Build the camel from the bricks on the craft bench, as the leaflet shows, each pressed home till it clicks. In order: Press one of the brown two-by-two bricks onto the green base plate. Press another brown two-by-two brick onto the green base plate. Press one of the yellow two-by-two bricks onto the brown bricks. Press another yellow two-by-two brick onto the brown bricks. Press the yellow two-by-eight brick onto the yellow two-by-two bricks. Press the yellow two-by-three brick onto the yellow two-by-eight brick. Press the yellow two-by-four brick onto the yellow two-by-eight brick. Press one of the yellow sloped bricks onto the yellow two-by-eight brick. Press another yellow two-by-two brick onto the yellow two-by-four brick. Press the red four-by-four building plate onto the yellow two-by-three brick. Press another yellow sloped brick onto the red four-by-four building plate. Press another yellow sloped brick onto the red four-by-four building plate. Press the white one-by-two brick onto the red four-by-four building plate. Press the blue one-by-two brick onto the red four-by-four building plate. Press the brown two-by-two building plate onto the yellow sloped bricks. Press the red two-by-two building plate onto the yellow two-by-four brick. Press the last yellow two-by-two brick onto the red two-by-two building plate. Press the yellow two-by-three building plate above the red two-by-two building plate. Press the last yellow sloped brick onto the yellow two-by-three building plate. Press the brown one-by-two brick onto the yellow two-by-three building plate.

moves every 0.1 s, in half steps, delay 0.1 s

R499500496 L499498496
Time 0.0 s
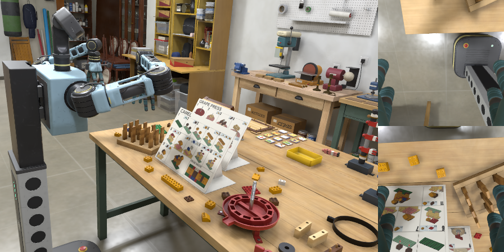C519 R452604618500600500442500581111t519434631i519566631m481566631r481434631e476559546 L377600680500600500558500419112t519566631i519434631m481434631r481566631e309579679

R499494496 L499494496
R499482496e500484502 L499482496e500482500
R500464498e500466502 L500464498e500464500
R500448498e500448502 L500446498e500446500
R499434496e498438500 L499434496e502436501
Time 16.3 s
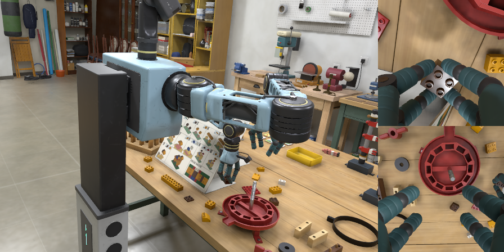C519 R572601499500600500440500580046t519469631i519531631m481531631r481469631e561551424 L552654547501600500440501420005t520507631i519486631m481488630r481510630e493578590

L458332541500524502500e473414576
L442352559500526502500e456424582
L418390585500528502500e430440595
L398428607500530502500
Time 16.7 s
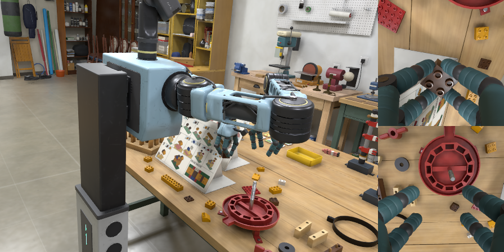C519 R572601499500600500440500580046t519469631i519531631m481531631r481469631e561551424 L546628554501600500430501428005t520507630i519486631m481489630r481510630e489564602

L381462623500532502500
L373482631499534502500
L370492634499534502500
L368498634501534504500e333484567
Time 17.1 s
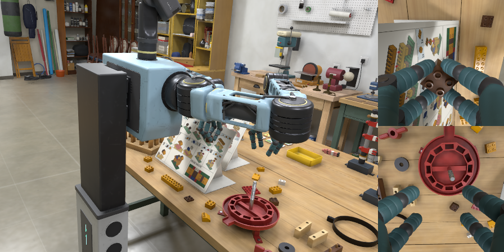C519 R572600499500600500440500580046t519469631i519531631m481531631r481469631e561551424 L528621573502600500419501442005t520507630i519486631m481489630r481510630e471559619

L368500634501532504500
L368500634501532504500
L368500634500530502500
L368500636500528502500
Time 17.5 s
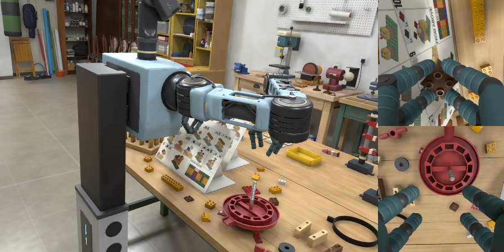C519 R572600499500600500440500580046t519469631i519531631m481531631r481469631e561551424 L508621595501600500410501457005t520507630i519486631m481489630r481510630e443557629

L368500636500524502500
L372502634500520502500
L381510621500514502500t498487494i501523489m501518491r501484492
L396518605
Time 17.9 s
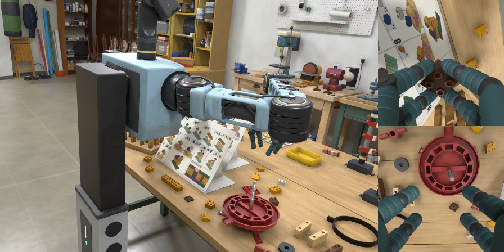C519 R572600499500600500440500580046t519469631i519531631m481531631r481469631e561551424 L488621616501600499405501470005t520507630i519486631m481489630r481510630e414556626

L425526575
L453528546502502501500
L476520522i501523488m501518491r501484492
Lt498487494i501523488m501518491r501484492
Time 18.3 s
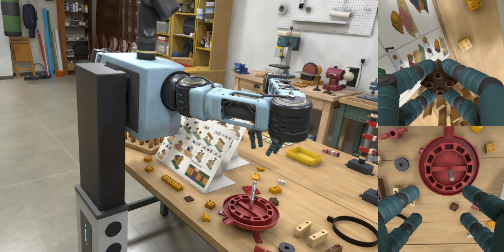C519 R572600499500600500440500580046t519469631i519531631m481531631r481469631e561551424 L476625628501600499404501472005t520508631i519486631m481489630r481510630e402555620

Li501523488m501518491r501484492
Li501523489m501518491r501484493
L498500499i501523489m501518492r501484493
Li501523489m501518492r501484493
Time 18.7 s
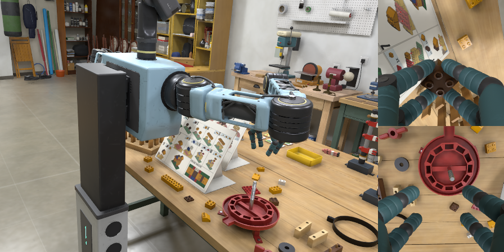C519 R572600499500600500440500580046t519469631i519531631m481531631r481469631e561551424 L476626629501600500404500472005t519508631i519486631m481489630r481510630e401555620

Li501523489m501518492r502483492
Li501523489m502518491r502484492
L500498498i502523489m502518491r502484492
L501498498i502523489m502518491r502484492
Li502523489m502518491r502484492
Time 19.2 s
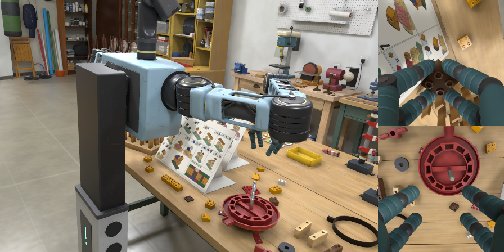C519 R572600499500600500440500580046t519469631i519531631m481531631r481469631e561551424 L476626629501600500404500472005t519508631i519486631m481488630r481510630e401555620

Li502523489m502518491r502484492
Li502523489m502518491r502484492
Li502523489m502518491r502484492
Li502523489m502518491r502484492
R500496500t500502500i500496500m500496500r500504500 Li502523488m502518491r502484492
R503488505t500506499i500490498m500490498r500510498 Li502523488m502518491r502484492
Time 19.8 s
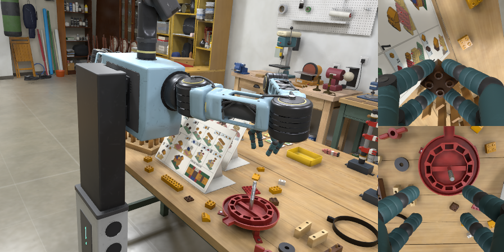C519 R572600499500600500440500580046t519469631i519531631m481531631r481469631e561551424 L476626629501600500404500472006t519508631i519486631m481488630r481510630e401555620

R515490519500498500500t500502500i500496500m500496500r500504500 Li502523488m502518491r502484492
R533502542500494500500t500499500i500502500m500502500r500498500 Li502523489m502518491r502484493
R550532564501482498500t500497501 Li502523489m502518491r502484493
R563570582505464495500 Li502523488m502518491r502484492
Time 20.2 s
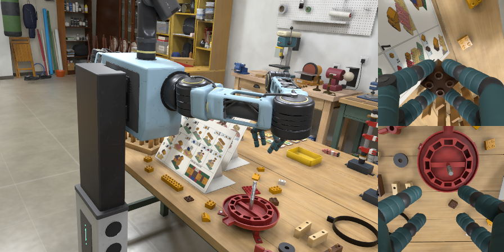C519 R575600503500600500439500579040t519471631i519527631m481527631r481472631e563550427 L476626629501600500404501472006t519508631i519486631m481488630r481510630e401555620

R568602589507444494500 Li502523488m502518491r502484492
R568626589508428492500 Li502523488m502518491r502484492
R565636583510418491500e531534579 Li502523488m502518491r502484492
R563642582512414491500 Li502523488m502518491r502484492e502500501
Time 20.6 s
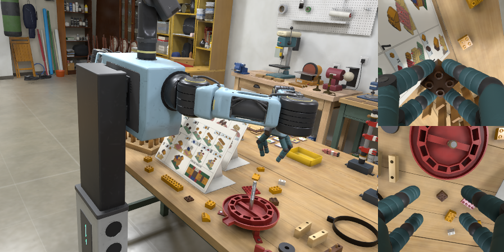C519 R586616518501600503418499557044t519469631i519530631m481530631r481470631e570553439 L476626629501600500404500472006t519508631i519486631m481489630r481510630e401555620

R564642579515414492500e518550584 Li502523488m502518491r502484492
R567642581515416494500e512562594 Li502523488m502518491r502484492
R561642574513426495500e505570598 Li502523488m502518491r502484492
R550640564511440495500e496570596 Li502523488m502518491r502484492
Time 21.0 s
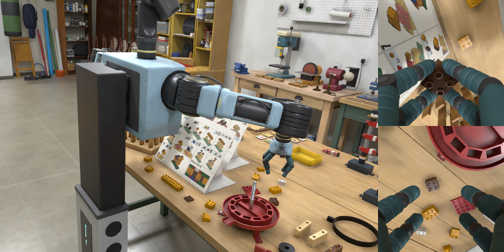C519 R597638531500600510401498514044t519469631i519530631m481530631r481470631e574560454 L476626629501600500404500472006t519508631i519486631m481489630r481510630e401555620

R537624545509458496500 Li502523488m502518491r502484492
R521602526 Li502523488m502518491r502484492
R511570510 Li502523488m502518491r502484492
Li502523488m502518491r502485492
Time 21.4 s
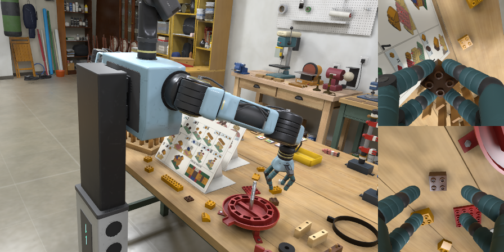C519 R602658539498599513400499491044t519469631i519530631m481530631r481470631e573571467 L476626629501600500404500472006t519508631i519486631m481489630r481510630e401555620

R502516500 Li502523488m502518491r502485492
Li502523488m502518491r502485492
Li502523489m502518492r502485493
R498500499 Li502523488m502518492r502485493
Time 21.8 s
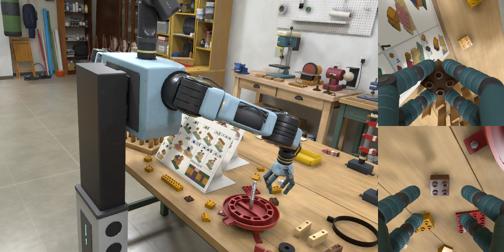C519 R603661539498599514400500491044t519469631i519530631m481530631r481470631e572574469 L476626629501600500404500472006t519508631i519486631m481489630r481510630e401555620

R498502500 Li502523488m502518491r502485493
R497520513 Li502523488m502518491r502485493
R496540528500498500500 Li502523488m502518491r502485493
R496554534 Li502523488m503518491r503485493
R497556532 Li502523488m503517491r503485493
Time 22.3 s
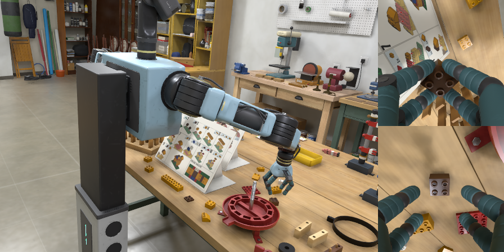C519 R603664541498599514400500490044t519469631i519530631m481530631r481470631e571575472 L476626629501600500404500472006t519508631i519486631m481489630r481510630e401555620

R497550521500500498500 Li502523488m503517491r503485493
R496542511 Li502523488m503517492r503485493
R499530504 Li503523488m503517492r503485493
R498522500 Li503523488m503517492r503485493
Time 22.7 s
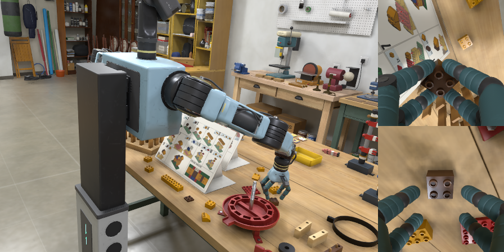C519 R602672546498599514401500490044t519469631i519530631m481530631r481470631e568581480 L476626629501600500404500472006t519509631i519486631m481489630r481510630e401555620

Li503523488m503517492r503485493
Li503523488m503517492r503485493
Lt498486493i503523488m503517492r503485493
Li503523488m503517492r503485493
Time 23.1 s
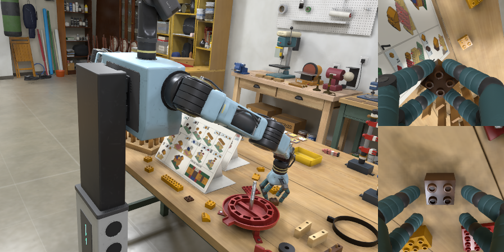C519 R602675546499599514401500490044t519469631i519530631m481530631r481470631e566583482 L476626629501600500404500472006t519509631i519486631m481489630r481510630e401555620

Li503523488m503517492r503485493
Li503523488m503517492r503485493
Rt500512500i500489500m500489500r500511500 Li503523488m503517492r503485493
Li503523488m503517492r503485493
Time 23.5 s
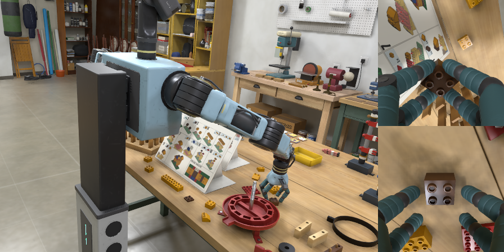C519 R602675546499599514401500490044t519469631i519530631m481530631r481470631e566583482 L476626629501600500404500472006t519509631i519486631m481489630r481510630e401555620

Rt500512500i500488500m500488500r500512500 Li503523488m503517492r503485493
Rt500504499i500495499m500495499r500505499 Li503523488m503517492r503485493
Rt500513495i500479492m500482493r500518493 Li503523488m503517492r503485493
Rt500523488i500464481m500469483r500531483 Li503523488m503517492r503485493
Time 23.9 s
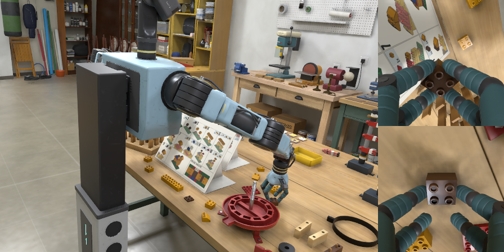C519 R602675546499599514401500490028t519479632i519523632m481519631r481481631e566583482 L476626629501600500404500472006t519509631i519486631m481489630r481510630e401555620

Rt500527486i500459476m500466479r500534479 Li503523488m503517492r503485493
Rt500528486i500457474m500475484r500525484 Li503523488m503517492r503485493
Rt500528487m500477485r500523485 Li503523488m503517492r503485493
Li503523488m503517492r503485493
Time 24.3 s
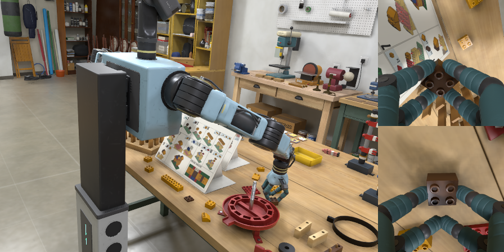C519 R602675546499599514401500490024t519481630i519522631m481505625r481495625e566583482 L476626629501600500404500472006t519509631i519487630m481489630r481510630e401555620

R500496498 Li503523488m503517492r503485493
R500488498 Li503523488m503517492r503485493
R500470498500502500500t500527487i500458475m500478485r500522485 Li503523488m503517492r503485493
R501442498498506500500 Li503523488m503516492r503485493
R503408495496514501500e531446474 Li503523488m503516492r503484493
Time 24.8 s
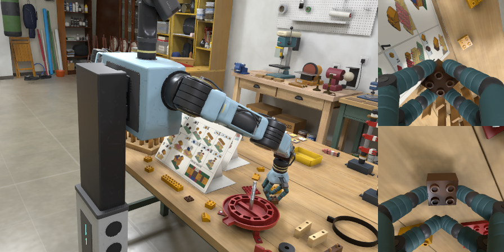C519 R602673546499599514400500490024t519481630i519522631m481505625r481495625e567582482 L476626629501600500404500472006t519509631i519487630m481489630r481510630e401555620

R503376495492524500500 Li503523488m503517492r503484492
R505354495490532500500 Li503523488m503517492r503484492
R505340495488538501500t500526488i500459476m500478486r500522486 Li503523488m503517492r503484492
R505336495486540503500 Li503523488m503517492r503484492
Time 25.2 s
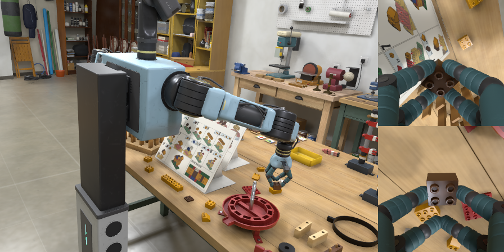C519 R603653546501599510400501503024t519481630i519522631m481505625r481495625e572572476 L476626629501600500404500472006t519509631i519487630m481489630r481510630e401555620

R505334497486542503500e511424495 Li503523488m503517492r503484492
R505342497488538503500e510428506 Li503523488m503517492r503484492
R505356497490532502500e506432509 Li503523488m503517492r503484492
R503382495493524504500e502450510 Li503523488m503517492r503484492e502500501
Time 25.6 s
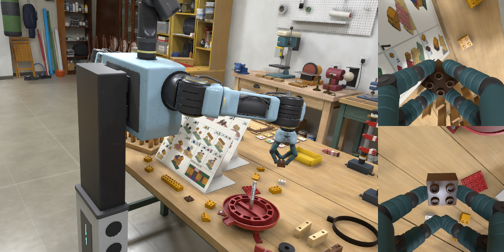C519 R605628545501600503403501525024t519481630i519522631m481505626r481495626e575560474 L476626629501600500404500472005t519509631i519487630m481489630r481510630e401555620

R501412496495514503500 Li503523488m503517492r503484492
R499444496497508503500t500525489m500479486r500521486 Li503523488m503517492r503484492
R500472498 Li503521489m503517492r503483492
R500488498498502500500 Li503521489m503517492r503482491
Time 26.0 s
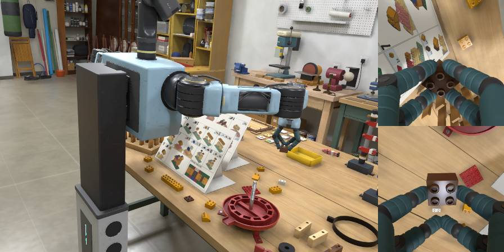C519 R605614545500600501406500533024t519481630i519522631m481505626r481495626e575553474 L476626629501600500404500472004t519509631i519488630m481489630r481511630e401555620

Li503521489m503517492r503482491
Li503520489m503517492r503482491
Li503520489m503517492r503482491
Li503520490m503517492r503482492
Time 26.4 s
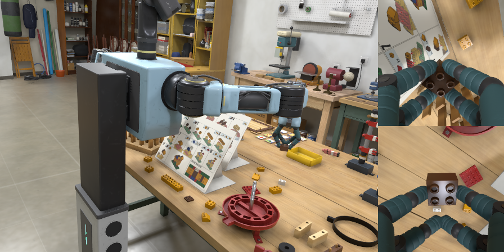C519 R605614545500600500406500534024t519481630i519522631m481505626r481495626e575552475 L476626629501600500404500472004t519509631i519488630m481488630r481511630e401555620

Li503520490m503517492r503482491
Li503520490m503517492r503482491 B500502501
Ri500460477m500480487r500520487 Li503520490m503517492r503482491 B501507505
R498498499 Li503520490m503517492r503482491 B502515511
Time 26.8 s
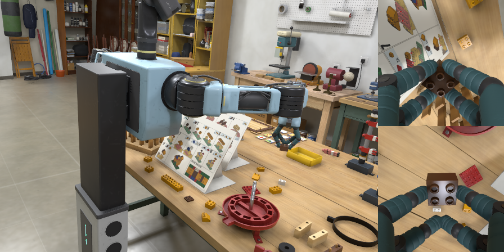C519 R605614546500600500406500533024t519481630i519522631m481505626r481495626e575552475 L476626629500600500404500472004t519509631i519489630m481488630r481511631e401555620

Li503520490m503517492r503482491 B504523517
Li503520490m503517492r503482491 B505531522
Li503520490m503517492r503482491 B505538527
L495500503i503520490m503517492r503482491 B505545531
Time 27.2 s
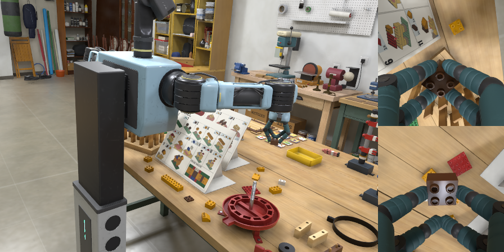C519 R597614563500600500404500528024t519481630i519522631m481505626r481495626e571552489 L464626640500600500406500467004t519509631i519489630m481488630r481511631e391555625

Li503520491m503518492r503482491 B506550535
Li503520491m503518492r503482491 B507555539
Li503519491m503518492r503482491 B507558542
Li503520490m503518492r503482491 B507561543
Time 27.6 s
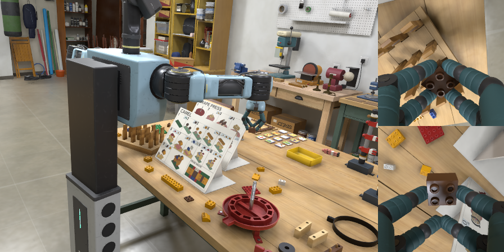C519 R578613597500600500402500518024t519481630i519522631m481505626r481495626e561552519 L437626659500600500410500457004t519508631i519488630m481488631r481511631e368555636

Li503520490m503518492r503482491 B508563544
Li503520490m503518492r503482491 B508564545
Li503520490m503518491r503481491 B507563545
Lt498486494i503520490m503518491r503481491 B507562544
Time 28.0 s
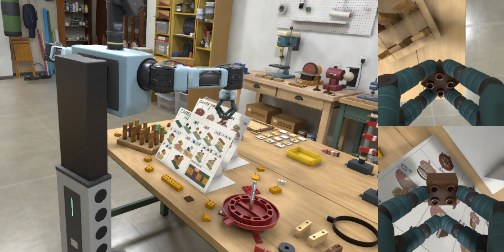C519 R550614637500600500400500504024t519481630i519522631m481505626r481495626e544552555 L401626678501600500417500445004t519508631i519488630m481488631r481511631e337555646

Rt500524490i500460476 Li503520490m503518491r503481491 B507559542
Li503520490m503519491r503481491 B507556539
Li503520490m503519491r503481490 B506551536
Li503520490m503519491r503481490 B506546533
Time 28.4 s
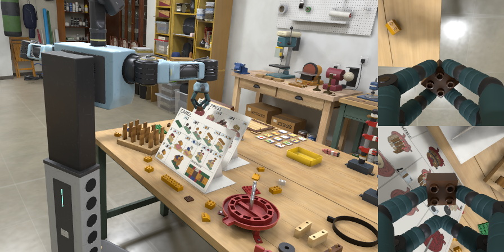C519 R519613668500600500400500492024t519481630i519521631m481505626r481495626e523552588 L367626692501600500424501435004t519508631i519488630m481488631r481511631e306555652

Li503519490m503519491r503481490 B505540529
Li503519490m503519491r503481491 B505533524
Li503519490m503519491r503481491 B504525518
Li503519490m503519491r503481490 B503518513
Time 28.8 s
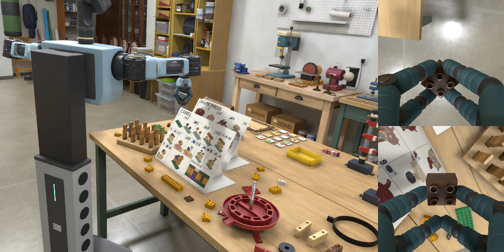C519 R497613687500600500401500484024t519481630i519521631m481505626r481495626e507552609 L343626698501600500430501429003t519508631i519489630m481488631r481511631e284555653

Li503519490m503519491r503481490 B501510507
Li503519491m503519491r503481490 B502504504
Li503519491m503519491r503481491 B509505507
Li503519491m504519491r503481490 B520511515
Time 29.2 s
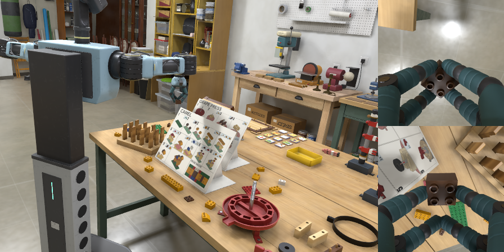C519 R492613692500600500402500482024t519481630i519521631m481505626r481495626e501552615 L338626699501600500431501428003t519508631i519489630m481487631r481511631e278555653

Li503519491m504520490r503481490 B531518523
Li503519491m504520490r503481490 B540523529
Li503519491m504520490r504481490 B546526534
Li503518491m504520490r504481490 B548528536
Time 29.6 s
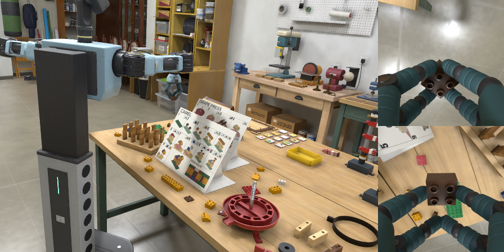C519 R481614715500600500403500475024t519481630i519521631m481505626r481495626e497553636 L327626712500600500437500423003t519508631i519489630m481487631r481511631e272555661

Li504518491m504520490r504481490 B547528536
Li504518491m504520490r504481490 B544526534
Li504518491m504520490r504481490 B539523530
Li504518491m504520490r504481490 B531518523
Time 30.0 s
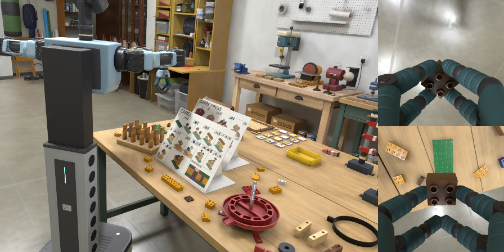C519 R463614748500600500407500464024t519481630i519521631m481505626r481495626e487552671 L310626728501600500445500416003t519508631i519489630m481487631r481511630e261555671

Li504518491m504520490r504481490 B521512516
Li504518491m504520490r504481490 B509505508
Li504518491m504520490r504481490
Li504518491m504520490r504481490
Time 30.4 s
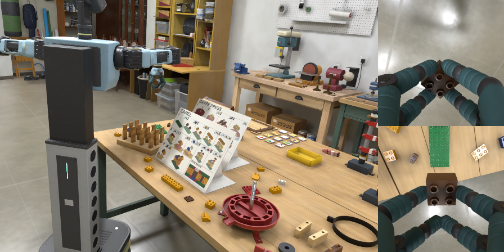C519 R455614760501600499408500461024t519481630i519521631m481505626r481495626e481552687 L303626734501600500449500414003t519508631i519489630m481487631r481511630e255555675

Li504518491m504520490r504481490
Li504518491m504521490r504481490
Li504518491m504521490r504481490
Li504518491m504521490r504481490
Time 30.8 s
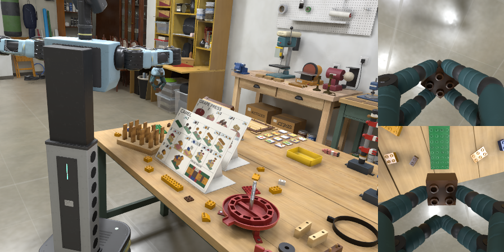C519 R456613759500600500408500461024t519481630i519521631m481505626r481495626e481552687 L304626733501600500448500414003t519508631i519489630m481487631r481511630e255555675

Li504518491m504521490r504481490
Li504518492m504521490r504481490
Li504518492m504521490r504481490
Li504518492m504521490r504480490
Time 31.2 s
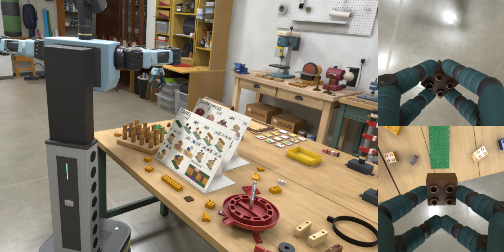C519 R455613759500600500408500461024t519481630i519521631m481505626r481495626e481552687 L304626733501600500448501414002t519507631i519489630m481487631r481511630e255555675

Li504518492m504521490r504480490
Li504518492m504521490r504480490
Li504518492m504521490r504480490
R501504496 Li504518491m504521490r504480490
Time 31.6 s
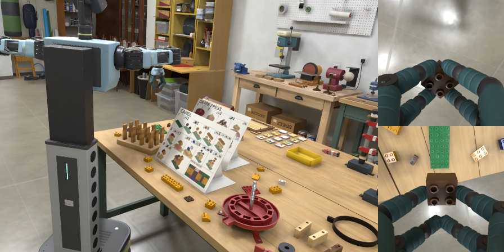C519 R455614759500600500408500461024t519481630i519521631m481505626r481495626e481552687 L304626733501600500448500414002t519507631i519489630m481487631r481511631e255555675

R502518493 Li504518491m504521490r504480490
R506542490502500501500 Li504518491m504521490r504480490
R508576484505500503500 Li504518492m504521490r504480490
R513608476507500504500 Li504518492m504521490r504480490
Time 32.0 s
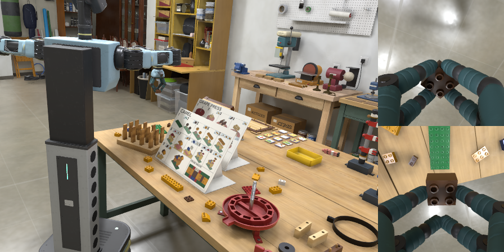C519 R456617758500600500408500461024t519481630i519521631m481505626r481495626e481554686 L304626733501600500448501414002t519507631i519489630m481487631r481511631e255555675

R517636469511500504500 Li504518492m504521490r504480490
R520652464514500505500e523558468 Li504518492m504521490r504480490
R520660462514500507500e517560469 Li504518491m504521489r504480490
R520658462514500507500e510560473 Li504518491m504521489r504480490
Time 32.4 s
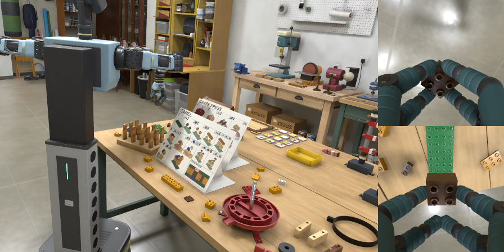C519 R458639754498600506408500461024t519481630i519521631m481505626r481495626e485562682 L304626733501600500448500414002t519507631i519489631m481486631r481511631e255555675

R518646465512500505500 Li504518491m504522489r504480490
R513624470509500504500 Li504518491m504522489r504480490
R511594479 Li504517492m504522490r504480490
R507562486504500501500 Li504517492m504522490r504480490
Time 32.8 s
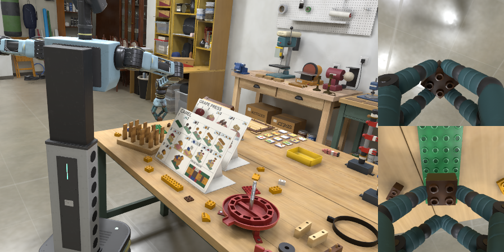C519 R461662750495599511408499461024t519481630i519521631m481505626r481495626e486571679 L304626733501600500448500414002t519507631i519489630m481486631r481511631e255555675

Li504517492m504522490r504480490
R501514496 Li504517491m504522489r504480490
Rt500524491i500460476 Li504517492m504522489r504480490
Lt498488494i504517492m504522489r504480490
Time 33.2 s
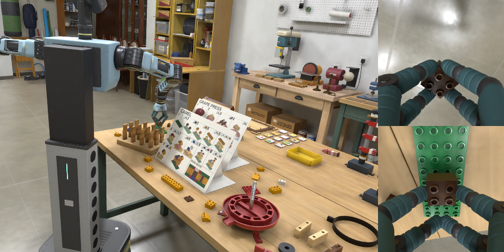C519 R461668749495599512408500461024t519480630i519521631m481505626r481495626e485575678 L304626733501600500448500414002t519507631i519489630m481486631r481511631e255555675

Li504517492m504522489r504480490
Rt500524491i500462478m500482489r500518489 Li504517492m504522489r504480490
R493498498 Li504517492m504522489r504480490
R485498499t500523491i500464479m500484490r500516490 Li504517492m504522489r504480490
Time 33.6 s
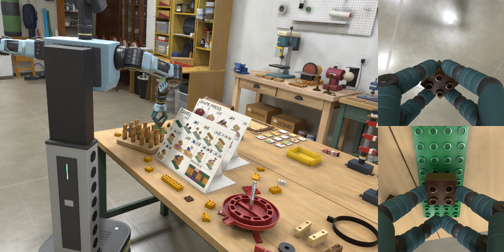C519 R461668749495599513408500461024t519480631i519521630m481505626r481495626e485575678 L304626733501600500448500414002t519507631i519489630m481486631r481511631e255555675

R475498500t500522492i500465481m500485491r500515491 Li504517492m504522489r504480490
R469498499t500521492i500466482m500486492r500514492 Li504517492m504522489r504480490
R467498500 Li504517492m504522489r504480490
R471498499t500520492i500467482m500487492 Li504517492m504522489r504480490
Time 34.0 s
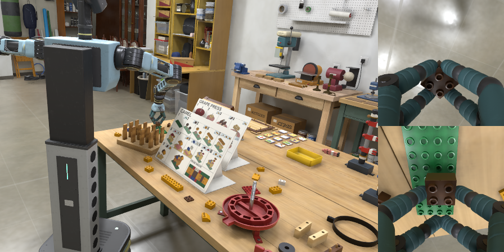C519 R457668749495599513408500461025t519480631i519521630m481505626r481495626e484575679 L304626733501600500448500414002t518507631i519489630m481486631r481511631e255555675

R481498498i500467483m500487493r500513493 Li504517492m504523489r504480490
Rt500520493i500468483 Li504517492m504523489r504480490
Li504517492m504523489r504480490
Li504517492m504523489r504480490
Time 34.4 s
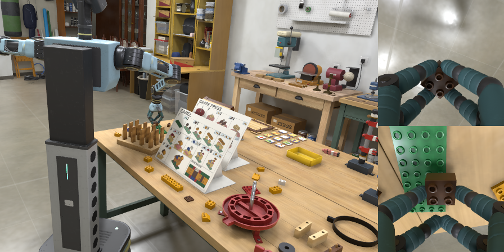C519 R454668749495599513408500461025t519479631i519521630m481505626r481495626e483576680 L304626733501600500448500414002t518507631i519489630m481486631r481511631e255555675

Li504517492m504523489r504480490
Li504517492m504523489r504480490
R500500502502498500500t500520493i500469485m500488494r500512494 Li504517492m504523489r504480490
R504500516 Li504517492m504523489r504480490
